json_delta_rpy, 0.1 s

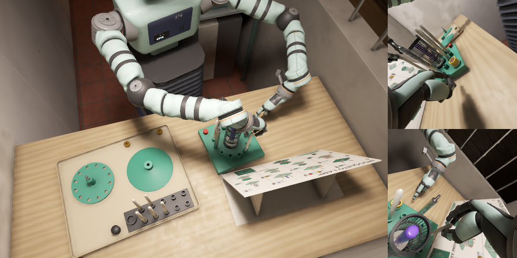R 639 41 186, 0 -1 -100, 33 94 0, 18, tips 14 25 104, 20 55 105, 6 56 105. L 546 207 48, 0 0 -100, -18 98 0, 0, tips 28 -65 79, 24 -93 102, 5 -34 54. Base. Camera 905 -325 1000, -41 22 -89, 49 87 -1

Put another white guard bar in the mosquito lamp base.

{"right": {"position": {"x": 0.7, "y": -4.2, "z": 12.4}, "rotation": {"roll": 0.0, "pitch": 0.0, "yaw": -0.5}, "grip": 0.28}}
